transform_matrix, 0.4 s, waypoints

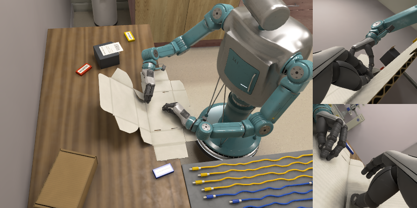R 616 -167 831, 48 31 -82, 40 76 52, 51, tips 16 14 124, 21 80 126, 4 80 125. L 553 -83 790, 26 -78 -56, -18 53 -83, 0, tips 15 -50 121, 23 -53 126, 4 -51 126. Base. Camera 1162 553 1940, -40 -47 -79, -81 59 6
right matrix: -0.781 0.398 0.482 0.616 0.577 0.755 0.311 -0.167 -0.240 0.521 -0.819 0.831; gripper: 0.051; thumb: 0.016 0.014 0.124; index: 0.021 0.080 0.126; middle: 0.004 0.080 0.125
left matrix: -0.949 -0.177 0.261 0.553 -0.315 0.534 -0.785 -0.083 0.000 -0.827 -0.562 0.790; gripper: 0.000; thumb: 0.015 -0.050 0.121; index: 0.023 -0.053 0.126; middle: 0.004 -0.051 0.126
base: 0.000 0.000 0.000

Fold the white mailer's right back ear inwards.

right matrix: -0.833 0.422 0.358 0.590 0.518 0.822 0.238 -0.187 -0.194 0.384 -0.903 0.838; gripper: 0.050; thumb: 0.015 0.015 0.125
left matrix: -0.949 -0.182 0.257 0.552 -0.315 0.541 -0.780 -0.084 0.002 -0.821 -0.571 0.782; thumb: 0.016 -0.046 0.122; index: 0.021 -0.043 0.122; middle: 0.005 -0.047 0.124
